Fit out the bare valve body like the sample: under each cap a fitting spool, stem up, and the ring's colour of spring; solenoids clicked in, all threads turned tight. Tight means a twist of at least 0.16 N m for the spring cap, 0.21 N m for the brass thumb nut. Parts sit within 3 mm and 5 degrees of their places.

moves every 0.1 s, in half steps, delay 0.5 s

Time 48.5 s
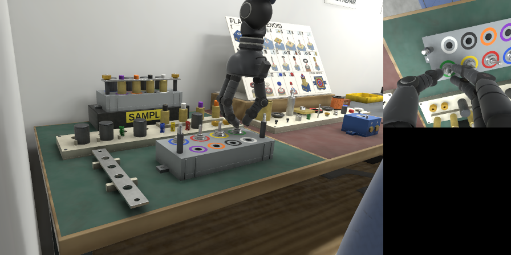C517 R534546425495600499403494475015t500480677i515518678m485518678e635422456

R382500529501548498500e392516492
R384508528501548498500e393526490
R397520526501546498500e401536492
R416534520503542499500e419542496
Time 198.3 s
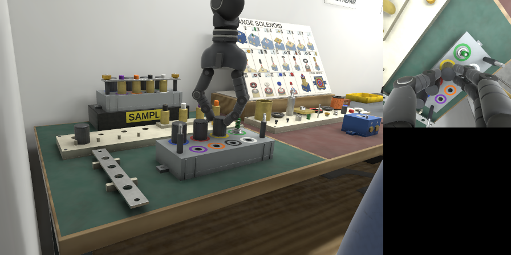C517 R519544418500600499590499456025t500476676i515522678m485524678e610403445

R498498495502592501500
R500496496500594500500e507518513
R499496497500594500500
R497498496500592500500e507520513
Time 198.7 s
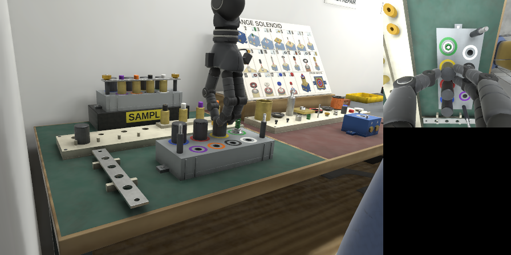C517 R520544418500600500538500408025t500476676i515522678m485524678e611407448

R499496497500594500500
R499496497502594501500e506516510
R499498497502592501500
R499496497502592501500e506518510
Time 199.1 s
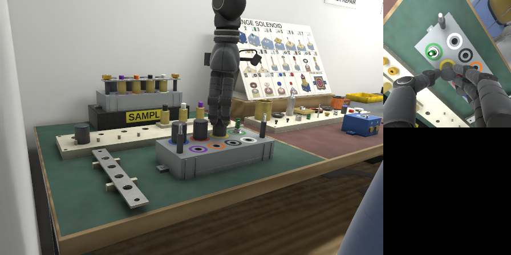C517 R520544418501600500467500406025t500475676i515522678m485524678e612411450

R499496497500594500500e507516508
R497498496500594500500
R496496498502594501500e505520512
R498496499502590501500e504516509
